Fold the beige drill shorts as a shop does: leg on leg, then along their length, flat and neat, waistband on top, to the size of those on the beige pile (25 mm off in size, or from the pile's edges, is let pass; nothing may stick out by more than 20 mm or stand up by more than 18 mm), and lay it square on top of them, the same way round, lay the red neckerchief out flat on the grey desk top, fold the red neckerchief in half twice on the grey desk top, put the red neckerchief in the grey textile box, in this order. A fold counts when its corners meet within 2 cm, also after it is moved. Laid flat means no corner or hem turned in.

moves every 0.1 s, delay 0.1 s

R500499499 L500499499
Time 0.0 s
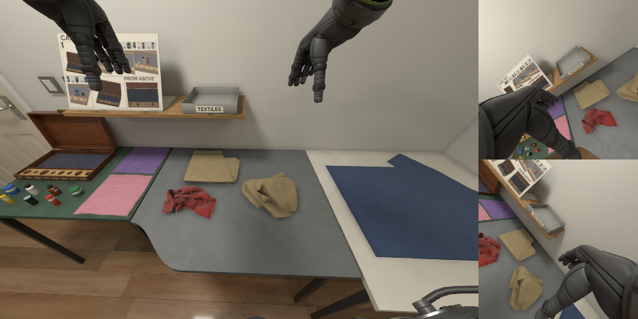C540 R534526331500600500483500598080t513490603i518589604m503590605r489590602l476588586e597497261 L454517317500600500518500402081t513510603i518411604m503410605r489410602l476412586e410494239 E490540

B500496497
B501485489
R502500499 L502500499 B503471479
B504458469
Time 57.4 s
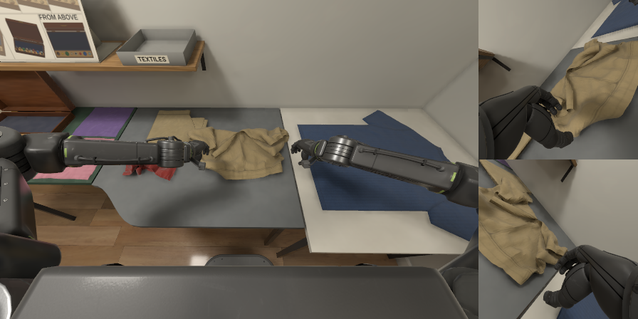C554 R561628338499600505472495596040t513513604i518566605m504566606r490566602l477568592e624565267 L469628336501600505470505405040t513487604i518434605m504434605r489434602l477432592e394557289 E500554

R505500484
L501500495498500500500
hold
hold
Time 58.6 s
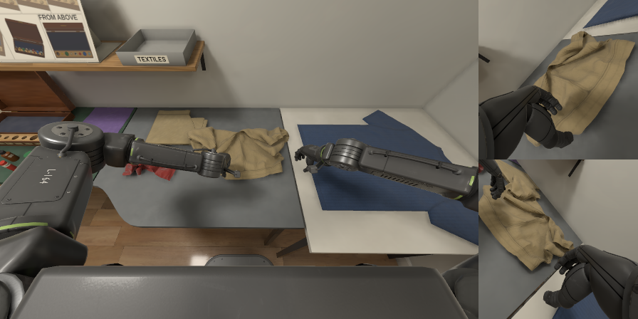C554 R562628334500600500471500596040t513513604i518566605m504566606r490566602l477568592e625563265 L490644337500600499484499401040t513487604i518434605m504434605r489434602l477432592e416568303 E500554

R499499499 L515531506
hold
L501504500
hold
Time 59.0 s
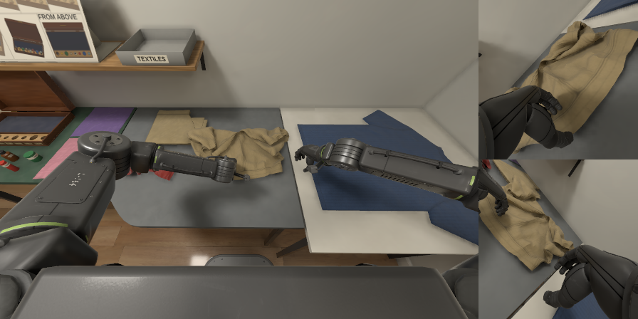C554 R562628334500600500471500596040t513513604i518566605m504566606r490566602l477568592e625563264 L495654339499600500489499401040t513487604i518434605m504434605r489434602l477432592e425576305 E500554

L499499499500500499500
hold
hold
hold
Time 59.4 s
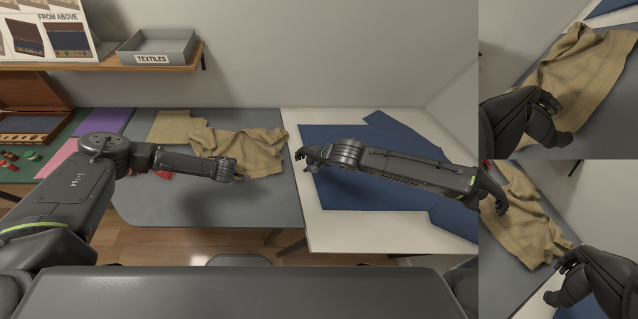C554 R562628334500600500471500596040t513513604i518566605m504566606r490566602l477568592e625563264 L496654339500600500489500401040t513487604i518434605m504434605r489434602l477432592e425577305 E500554

L499500499
L499502499
L499504500
L500506500
L500507499
L499507499
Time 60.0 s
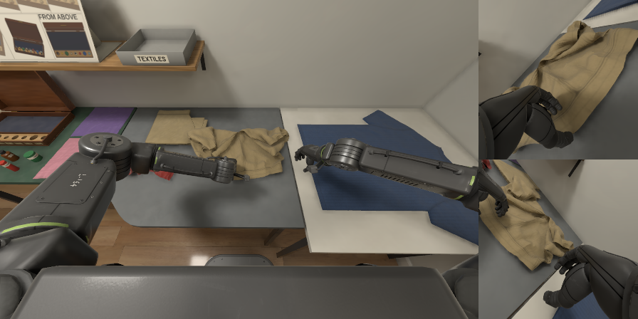C554 R562628334500600500471500596040t513513604i518566605m504566606r490566602l477568592e625563265 L496656340500600500489500401040t513487604i518434605m504434605r489434602l477432592e426578304 E500554

L499506499
L499506499
L499507499
L499508499
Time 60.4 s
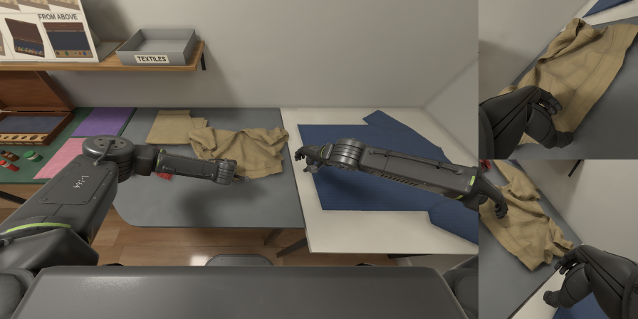C554 R562628334500600500471500596040t513513604i518566605m504566606r490566602l477568592e625563265 L496658340500600500489500401040t513487604i518434605m503435605r489434602l477432592e426579304 E500554

L499499499m500499501
hold
hold
hold
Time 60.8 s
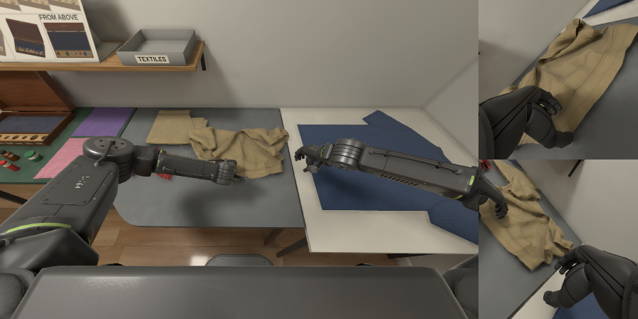C554 R562628334500600500471500596040t513513604i518566605m504566606r490566602l477568592e625564265 L496658340500600500489500401040t513487604i518435605m503435605r489434602l477432592e426579304 E500554

hold
hold
Lt500496500i500504500m500504500r500504500l500504500
Lt500495500i500505500m500505500r500505500l500505500
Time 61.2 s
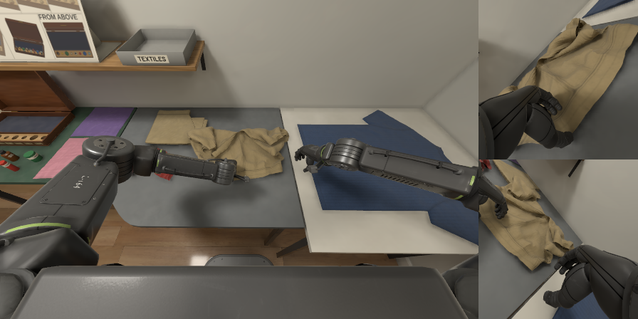C554 R562628334500600500471500596040t513513604i518566605m504566606r490566602l477568592e625563265 L496657340500600500489500401040t513487604i518434605m503435605r489434602l477432592e426579304 E500554

Li500505500m500505500l500505500
Lt500496500i500505500m500505500r500505500l500505500
L499501498t500496500i500505500m500505500r500505500l500505500
L499502499t500496500i500505500m500505500l500505500
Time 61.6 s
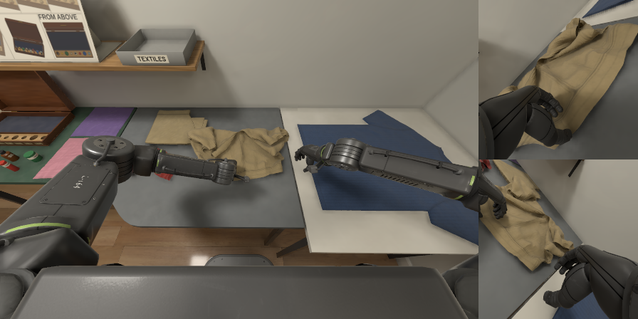C554 R562628334500600500471500596040t513513604i518566605m504566606r490566602l477568592e625563265 L496657340500600500489500401030t513482605i518440605m503440605r489440602l477438592e426579304 E500554

Lt500496500i500505500m500505500r500505500l500505500
Lt499495500i500505500m500505500l500505500
L499502498t499495500i500505500m500505500r500505500l500505500
Lt500495500i500506500m500505500r500505500l500505500
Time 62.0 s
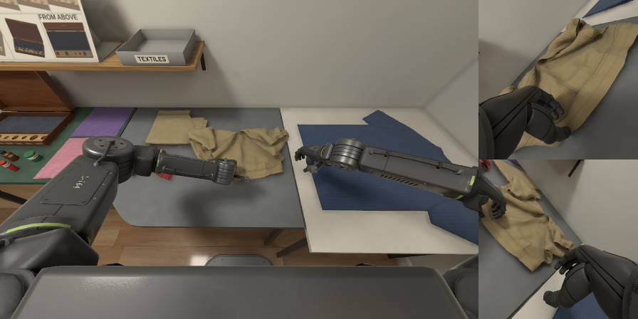C554 R562628334500600500471500596040t513513604i518566605m504566606r490566602l477568592e625564265 L496658340500600500489500401019t513477605i518446605m503446605r489446602l477445592e426579304 E500554

Lt500494500i500506500m500505500r500505500l500505500
L499503498t500494500i500506500m500505500r500505500l500505500
Lt500494500i500507500m500505500r500505500l500505500
L499502498t500493500i500507500m500505500r500505500l500505500
